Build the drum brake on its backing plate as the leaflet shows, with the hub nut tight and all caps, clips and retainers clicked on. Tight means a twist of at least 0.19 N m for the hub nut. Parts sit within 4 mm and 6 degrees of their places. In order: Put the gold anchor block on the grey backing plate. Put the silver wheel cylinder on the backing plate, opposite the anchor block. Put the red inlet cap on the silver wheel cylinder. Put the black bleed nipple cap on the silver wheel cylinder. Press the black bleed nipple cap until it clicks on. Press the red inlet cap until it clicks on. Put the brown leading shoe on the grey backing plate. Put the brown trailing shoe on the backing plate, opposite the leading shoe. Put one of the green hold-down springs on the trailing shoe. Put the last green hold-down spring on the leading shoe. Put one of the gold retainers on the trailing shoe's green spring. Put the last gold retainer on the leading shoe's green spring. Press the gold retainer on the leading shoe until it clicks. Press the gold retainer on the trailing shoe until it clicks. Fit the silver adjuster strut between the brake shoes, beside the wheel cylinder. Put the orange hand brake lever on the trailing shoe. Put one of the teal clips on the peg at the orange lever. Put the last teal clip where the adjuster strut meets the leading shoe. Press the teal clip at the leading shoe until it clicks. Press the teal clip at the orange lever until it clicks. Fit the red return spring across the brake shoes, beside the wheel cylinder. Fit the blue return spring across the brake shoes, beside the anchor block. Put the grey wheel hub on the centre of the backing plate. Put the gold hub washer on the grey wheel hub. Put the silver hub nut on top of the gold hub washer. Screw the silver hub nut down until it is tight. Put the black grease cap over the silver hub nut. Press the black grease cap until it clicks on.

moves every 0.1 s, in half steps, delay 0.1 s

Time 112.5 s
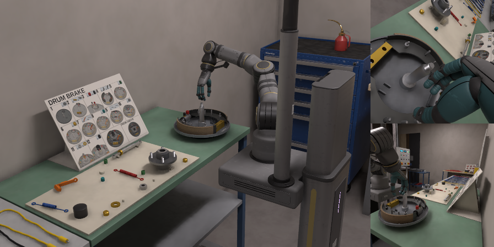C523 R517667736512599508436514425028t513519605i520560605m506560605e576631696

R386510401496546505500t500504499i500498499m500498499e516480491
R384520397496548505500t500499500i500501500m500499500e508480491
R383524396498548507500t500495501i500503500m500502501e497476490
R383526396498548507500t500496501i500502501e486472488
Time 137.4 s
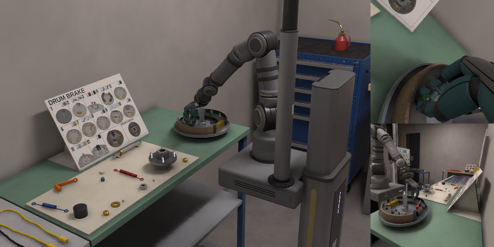C523 R501687704500600502432498573007t513528604i521547606m506548606e566590647

R500510500
hold
hold
hold
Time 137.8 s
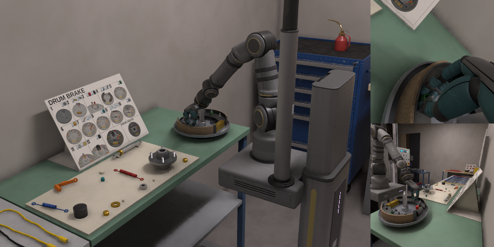C523 R501689704500600502432498573007t513527604i521546606m506548606e565590648

hold
Rt502506498i499496498m499497498
Rt501502499i500499499m500499499
Rt500499500i500501500m500501500
Rt500499500i500502500m501502500
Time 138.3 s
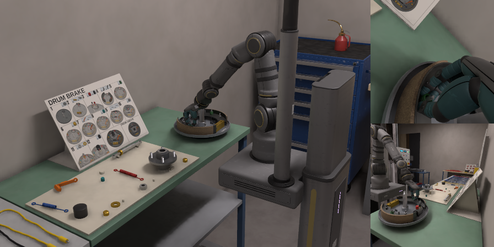C523 R501689704500600502432498573008t513527604i521547606m505548605e565590648

Rt500498500i500502500m500502500
Rt500498500i500503500m500503500
Rt500494500i499507500m500507500
Ri499509500m500508500
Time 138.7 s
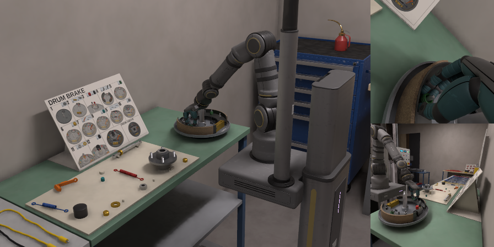C523 R501689704500600502432499573013t512525604i521549606m506551605e565590648

Rt500497500m500508500
Rm500507501
Rt500501500m500507501
Rm500507502
Ri500499500m500508502
hold
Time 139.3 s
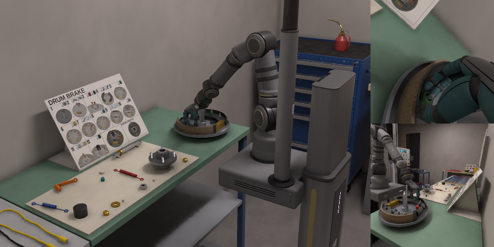C523 R501689704500600502432498573023t512521604i520557606m505556605e565590648

hold
R483466501500498500500t500497500i500503499m500511501
R462440496500494500500
R424436483500488500500i500503500m501510501
R392456467497482500500m500499500e486510531
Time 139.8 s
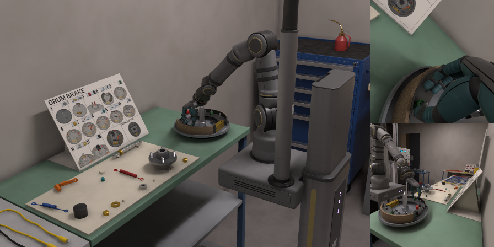C523 R498684704500600503431498573030t512519604i520559605m505565606e566590647

R367478451497478500500m500495500e467518553
R357492441498478501500m500494500e451524560
R355496429500478500500e439528552
R360498418501478502500e432532542
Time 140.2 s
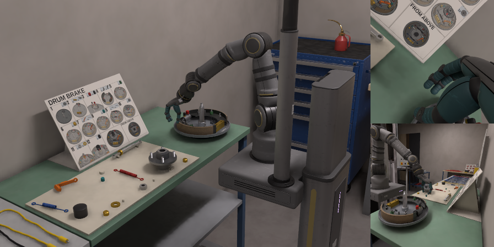C523 R480680697500600501424499565030t512519604i520560606m505561606e562591653

R365500409500480500500
R374500400501480502500
R388500387498480501500
R407500372500478503500
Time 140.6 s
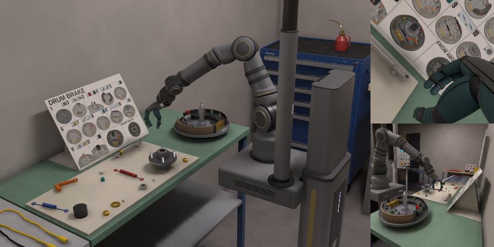C523 R459680684500600502417499556029t512519604i520560606m505561606e552596658

R430500359498478501500
R450500349498476501500
R464500344500476500500
R474500341500476500500e472504466
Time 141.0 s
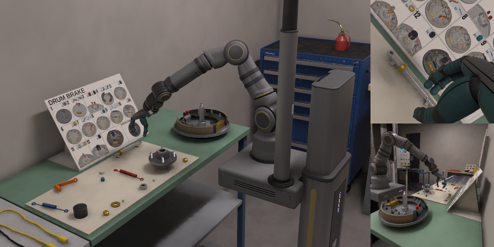C523 R448680663500600501412499547029t512519604i520560606m505561606e544599656

R485500338500474500500e475504467
R492500338498474501500e477504467
R500500339498472501500
R507500338498470501500
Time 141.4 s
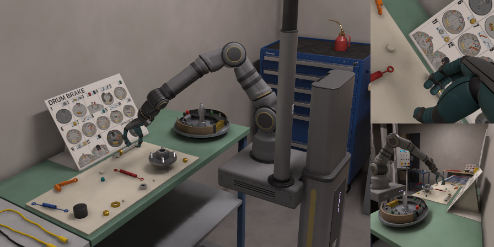C523 R445681638500600501406499535029t512519604i520560606m505561606e540600651

R515502338500468500500
R521502340499468498500
R520506341499466498500
R513506342497464500500
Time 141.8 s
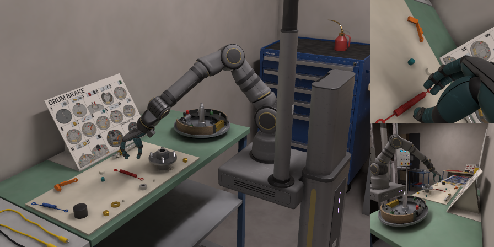C523 R447681614499600501402499519029t512519604i520560606m505561606e537600645

R489510344498464501500
R465510348498466501500e430558461
R445512353498468501500
R437514355497470500500
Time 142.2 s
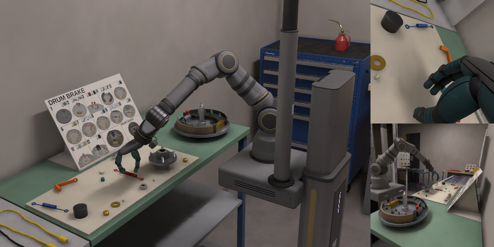C523 R445682590499600501400499501029t512519604i520560606m505561606e530605639

R432516355497470500500
R433518360498470501500
R441528377498474501500
R452536401498478501500
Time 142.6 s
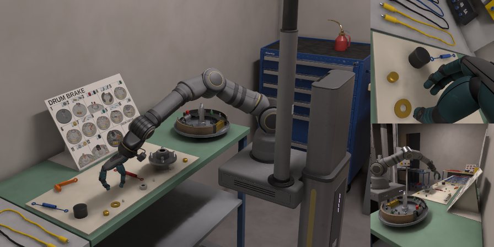C523 R435685568500600500401500485029t512519604i520560606m505561606e518619629

R467532437
hold
R492508489
hold
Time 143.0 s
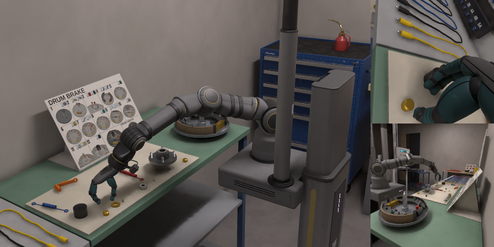C523 R430689558500600500402500478029t512519604i520560606m505561606e514632618

R498500501501500502500
hold
hold
hold
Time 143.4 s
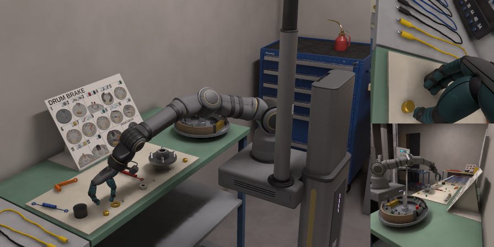C523 R430689558500600500402500478029t512519604i520560606m505561606e514632618

hold
hold
R502498503
R502496503
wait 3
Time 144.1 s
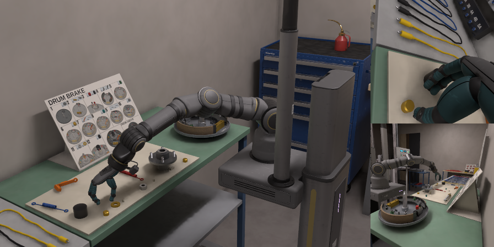C523 R430689558500600500402500478029t512519604i520560606m505561606e514632618

R502520503
R505540504
R505554504
R502554503
R501546502
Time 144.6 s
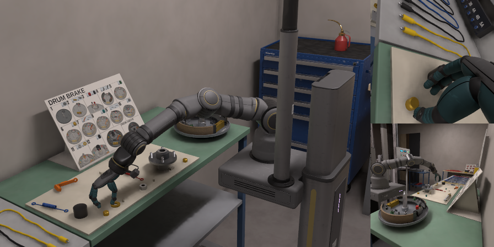C523 R431693558500600500402500478029t512519604i520560606m505561606e514633618

R501538502
hold
R501512502
hold
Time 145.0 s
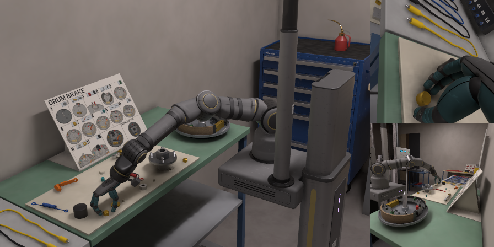C523 R431700558500600500402500478029t512519604i520560606m505561606e513635617

hold
hold
Rt500505500i500494500m500494500
hold
R501500502i500494500
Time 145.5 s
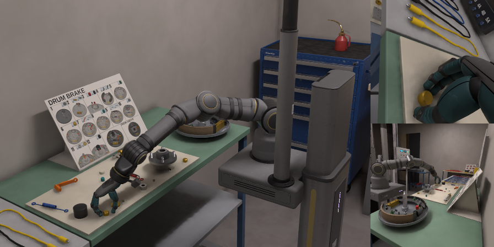C523 R431700558499600500402500478026t512520604i520558606m505559606e513635617

Rt500504500i500494499m500494499
Rt500504500i500494499m500494499
Rt500504500i500494500m500494500
Rt501500500i500501500m500495500
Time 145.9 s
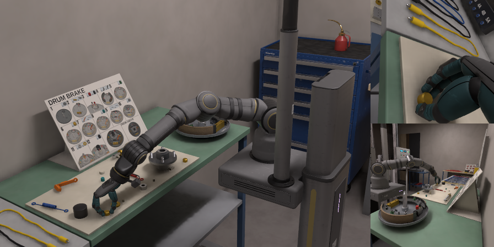C523 R431700558500600500402500478015t512524605i520551605m505552605e513636617

Rt501503499i500500499m500499499
Rt501507498i499498499m500498498
Rt500510497i499496499m500498498
hold
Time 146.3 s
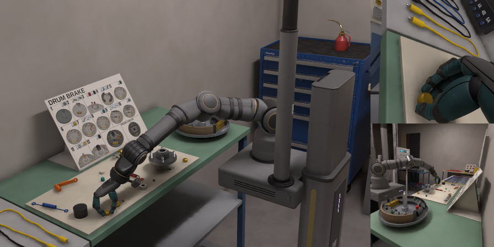C523 R431701558500600500402500478014t513525604i520551605m505551605e513636617

Rt500508498m500497499
hold
hold
R506472511e501486517
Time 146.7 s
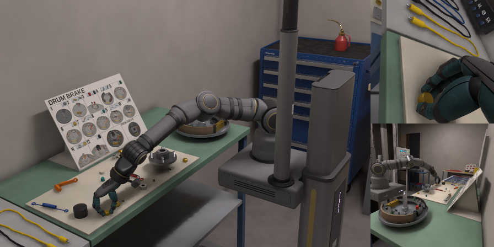C523 R431701558500600500402500478013t512526604i520551605m506552605e513636617

R512448526
R528434559498504501500
R547442595498508501500
R562456624499510498500
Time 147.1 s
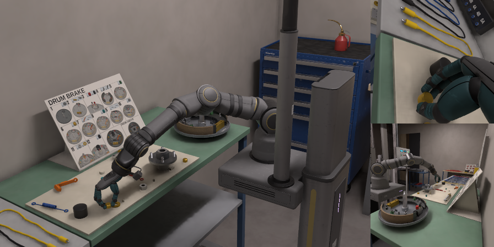C523 R433694562499600500402499479013t512526604i520551605m506552605e514631621

R571468639500512497500
R575474647500512497500
R573476648500512497500e579408580
R555476652500514497500e577426575
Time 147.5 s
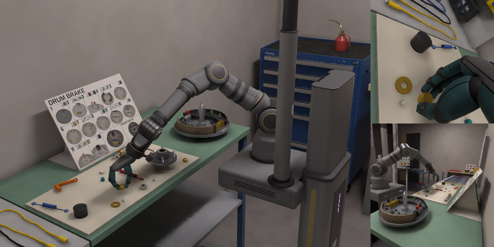C523 R442689582499600499401499484013t512526604i520551605m506552605e522614635

R533474656500514497500e568446569
R507474658502514499500e555466566
R490474658500514500500
R483476662500514500500
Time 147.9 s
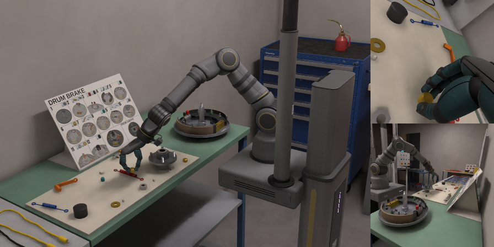C523 R447685604499600500400499491013t512526604i520551605m506552605e532604646

R483476662500512500500
R489478664500512500500
R497478664500512500500
R507480664500510500500
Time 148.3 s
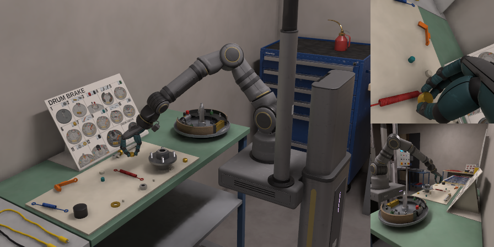C523 R445682628499600500400499497013t512526604i520551605m506552605e538603656

R514480663500510500500e546508570
R523482661500508500500e550512572
R531482660500510500500e553514570
R540482658500508500500
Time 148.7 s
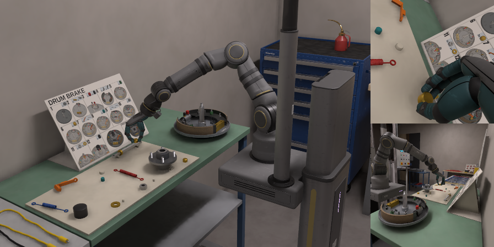C523 R447679652499600499400499502013t512526604i520551605m506552605e545604666

R548484655500508500500
R557484653500508500500
R564484650500508500500
R573484645500510500500
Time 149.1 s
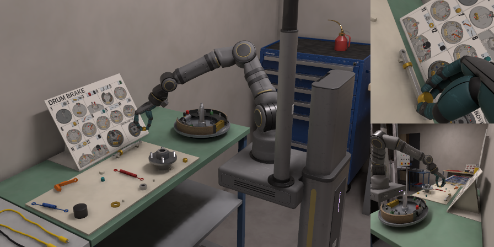C523 R454677676499600500400499506013t512526604i520551605m506552605e554606675

R581484642500508500500
R589484636500508500500e585522538
R595484631500508500500e587524534
R603482625500510500500e589524528
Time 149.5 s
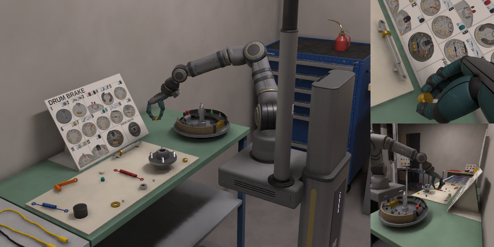C523 R466675697499600500401499511013t512526604i520551605m506552605e566608682

R609482620500510500500
R615482614500510500500
R620482607500510500500
R626482600500510500500
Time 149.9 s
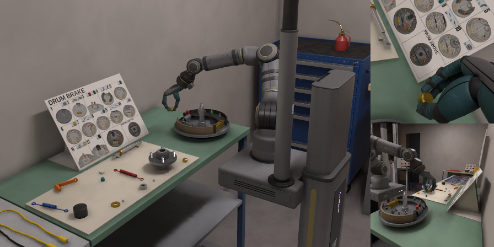C523 R482672715499600500401499516013t512526604i520551605m506552605e579612685

R632482593499510498500
R635492588499510498500
R636506580499512498500e583528487
R636528572500512500500
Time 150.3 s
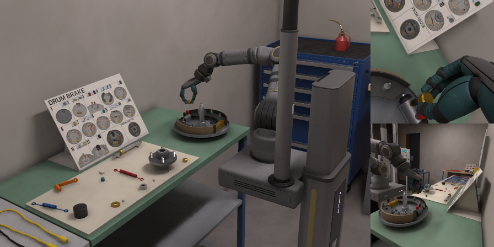C523 R502670729499600499402499521013t512526604i520551605m506552605e592614684

R631548566500514500500
R607562561500512500500
R580564555500510500500
R548550539
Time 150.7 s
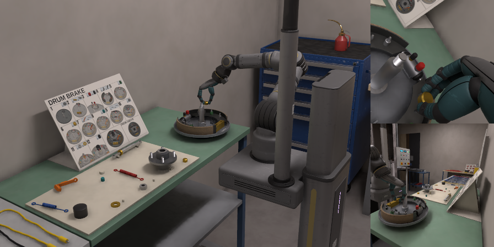C523 R520677739498600499404499527013t512526604i520551605m506552605e604619682

hold
hold
R502504503
hold
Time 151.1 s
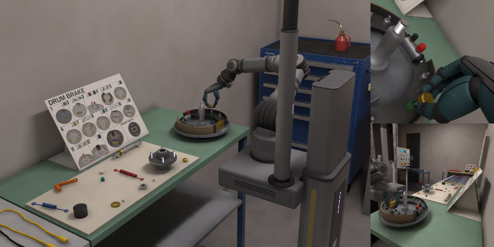C523 R525682743498600499404499529013t512526604i520551605m506552605e606623683

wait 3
R497500500
R496500498
Rt501506499i500495499
hold
hold
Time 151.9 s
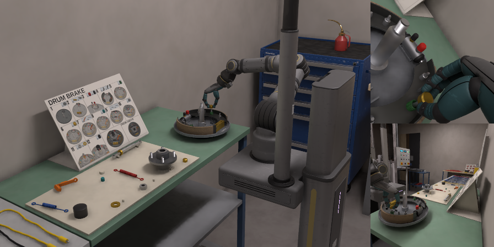C523 R525682742499600499404499529013t512526604i520551605m506552605e606623683

hold
R500504500499500498500
R503510500
R503518500
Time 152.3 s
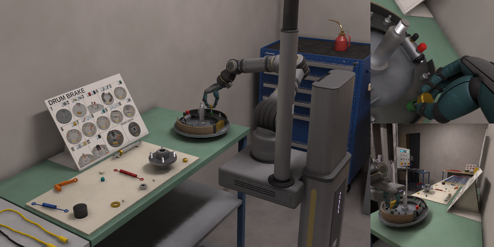C523 R525682742499600499404499529013t512525605i521550605m506551605e606623683

R500522500
R500520500
R498516501
hold
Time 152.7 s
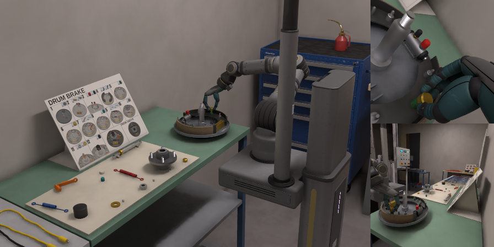C523 R525685742499600499404500529013t512525605i521550605m506551605e606624684

R498506501
hold
hold
Rt501504499i499498499m500499499
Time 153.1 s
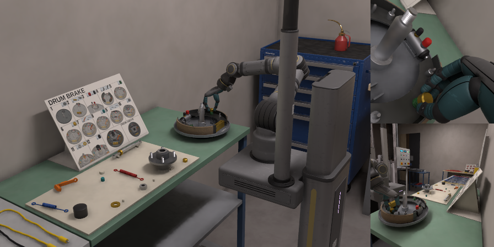C523 R525686742499600499404500529013t512525605i521550605m506551605e606624684

Rt501500500i500501500m500499500
Rt500499500m500501500
Rt500498500i500502500m500502500
Rt500498500i500502500m500503500
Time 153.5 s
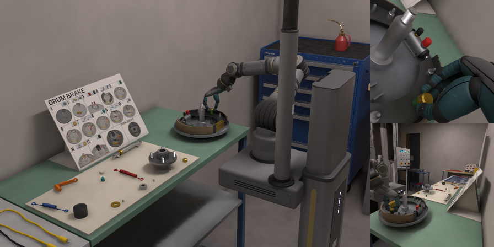C523 R525686742499600499404500529015t513524605i521551605m506552605e606624684

Rt500497500i500503500m500503500
Rt500495500i500508500m500506500
Rt500496500
hold
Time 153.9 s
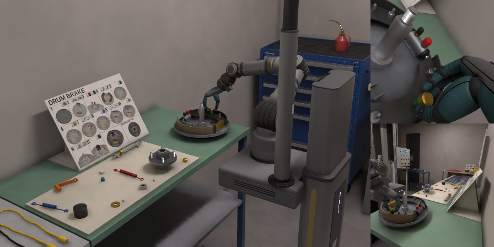C523 R525686742499600499404500529024t512520605i521556605m506557605e606624684

hold
hold
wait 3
R489472489500502500500m500501500
R473448478500506500500
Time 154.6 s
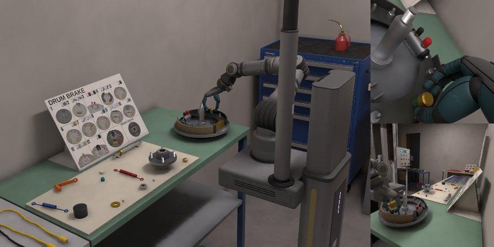C523 R525686742499600499404500529028t512519605i521560605m506559605e606624684

R436444469500512500500
R399460467499520498500
R369478464499528498500e404440500
R357490461500534500500e385438497
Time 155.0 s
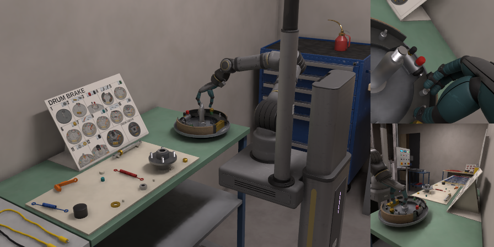C523 R516679738500600499406500535029t512519605i521560605m506560605e601618683

R355496452502536499500e376438486
R356500444503536500500e369438474
R362504432503536500500
R369504421501536502500
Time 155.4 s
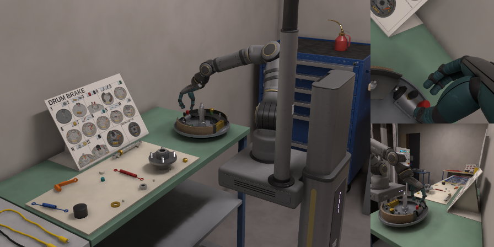C523 R494679731500600499414501552029t512519605i521560605m506560605e584609682

R378504409501536502500
R387502398501534502500
R397502388501534502500
R408502379501534502500e414484437
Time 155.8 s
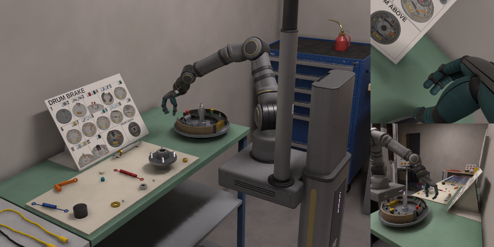C523 R476680718500600499425501566029t512519605i521560605m506560605e564602674

R422502371500534500500e428488442
R438504363502534499500e442490444
R464504357502534499500
R485506353503536500500
